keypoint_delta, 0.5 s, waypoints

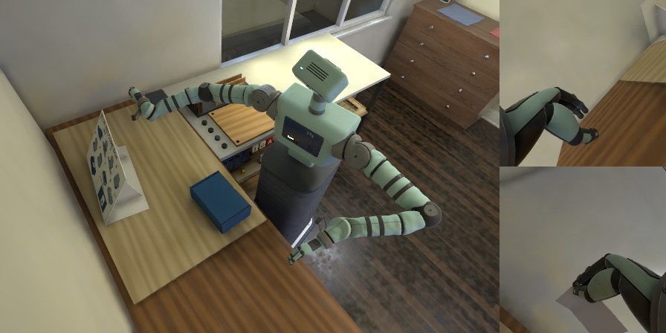R -522 1049 1234, -49 59 64, -36 -81 46, 0, tips 12 35 104, 18 42 105, 3 45 105. L 253 1046 393, -43 87 -26, 74 50 44, 30, tips 13 -18 104, 18 -61 105, 3 -60 105. Base. Camera 2050, 7 79 61, 100 -9 0

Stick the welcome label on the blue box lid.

R534485470478517455470520452t503511496i499492496m500496498 L448519562474490509494504534t500493500i500508500m500510500 B500500500
